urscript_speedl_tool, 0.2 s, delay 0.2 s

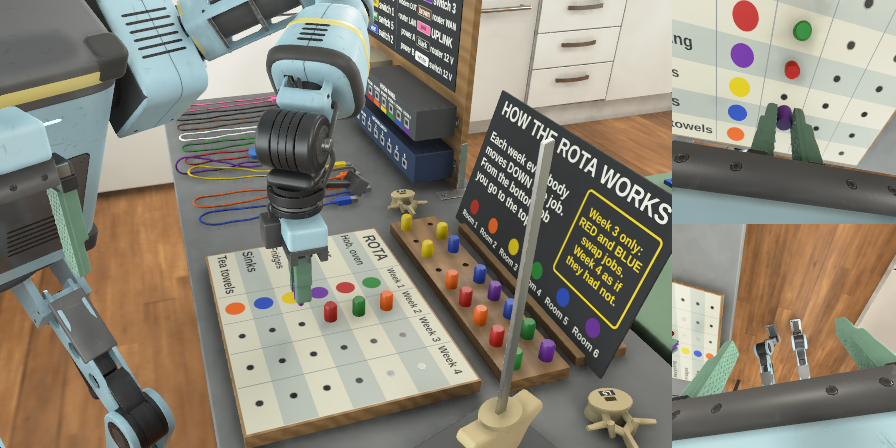R -247 264 356, 0 100 0, -69 0 -72, 110. L -52 484 657, 0 100 0, 29 0 -96, 16. Base. Camera 1307, -1 51 86, 100 1 0

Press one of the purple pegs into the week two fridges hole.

speedl(in_tool([0.000, 0.000, 0.000, 0.00, 0.00, 0.00]), a=5) # right
rq_move(0) # right
speedl(in_tool([0.000, 0.000, 0.073, 0.00, 0.00, 0.00]), a=5) # left
rq_move(254) # left
set_base([0.000, 0.000, 0.00])
